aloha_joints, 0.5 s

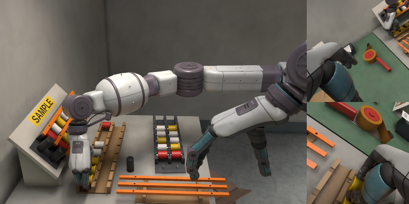R joints 122 5 -91 43 108 -76 -56, 914 80 38, 0 -26 -97, -3 97 -26, 13, tips 21 33 153, 23 81 155, 9 53 89. L joints 91 82 -15 130 88 -99 42, 520 398 334, 0 0 -100, -100 0 0, 119, tips 22 14 152, 30 -130 154, 6 -130 154. Torso joints 350. Base. Camera 654 929 726, 4 -91 -42, -100 -4 0
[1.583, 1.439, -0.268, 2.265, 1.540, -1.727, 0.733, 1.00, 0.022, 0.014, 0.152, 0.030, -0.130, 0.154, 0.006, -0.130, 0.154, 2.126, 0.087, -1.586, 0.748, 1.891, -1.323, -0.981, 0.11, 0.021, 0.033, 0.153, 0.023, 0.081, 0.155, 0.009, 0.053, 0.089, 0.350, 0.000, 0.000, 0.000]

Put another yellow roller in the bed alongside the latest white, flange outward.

[1.598, 1.423, -0.269, 2.264, 1.536, -1.746, 0.736, 1.00, 0.022, 0.014, 0.152, 0.030, -0.130, 0.154, 0.006, -0.130, 0.154, 2.214, 0.210, -1.636, 0.953, 1.899, -1.269, -0.698, 0.00, 0.022, 0.042, 0.151, 0.024, 0.073, 0.153, 0.009, 0.054, 0.081, 0.348, 0.000, 0.000, 0.000]
